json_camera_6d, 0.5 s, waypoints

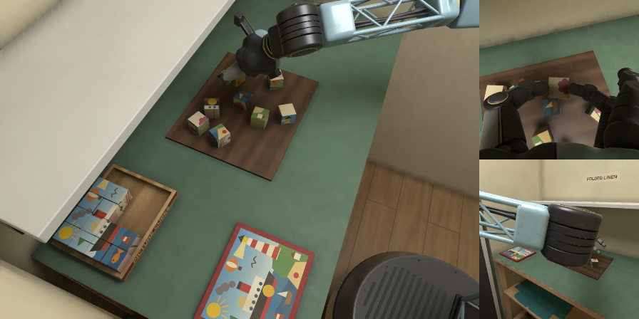R -12 -245 902, -47 2 88, 69 -62 38, 32, tips 0 -29 158, 30 111 168, 0 26 160, -30 111 167. Camera 738, 1 -54 -84
{"arm": {"position": [-0.012, -0.245, 0.902], "rotation": [-0.554, -0.785, -0.277, 0.687, -0.619, 0.380], "gripper": 0.032, "thumb": [0.000, -0.029, 0.158], "index": [0.030, 0.111, 0.168], "middle": [0.000, 0.026, 0.160], "ring": [-0.030, 0.111, 0.167]}}

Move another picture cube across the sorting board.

{"arm": {"position": [0.126, -0.212, 0.920], "rotation": [-0.454, -0.863, -0.221, 0.808, -0.503, 0.306], "gripper": 0.017, "thumb": [0.000, -0.028, 0.157], "index": [0.030, 0.111, 0.168], "middle": [0.000, 0.023, 0.159], "ring": [-0.030, 0.111, 0.167]}}
